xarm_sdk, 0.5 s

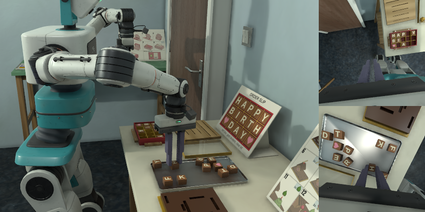R 438 -232 32, 0 0 -100, -94 -33 0, 26. L 260 260 218, 0 0 -100, 16 -99 0, 14. Base. Camera 335 -1200 562, 5 94 -33, 100 -5 2
right.set_servo_cartesian([437.8, -232.2, 31.6, -179.8, 0.0, -70.5])
right.set_gripper_position(175)
left.set_servo_cartesian([259.8, 259.7, 218.0, -179.9, -0.1, 9.2])
left.set_gripper_position(90)
base.move(0.0, 0.0, 0.0)

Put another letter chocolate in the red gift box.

right.set_servo_cartesian([433.9, -220.1, 65.1, -180.0, 0.2, -71.0])
right.set_gripper_position(155)
left.set_servo_cartesian([259.9, 259.9, 218.0, -180.0, -0.2, 9.2])
base.move(0.1, 0.0, 0.0)
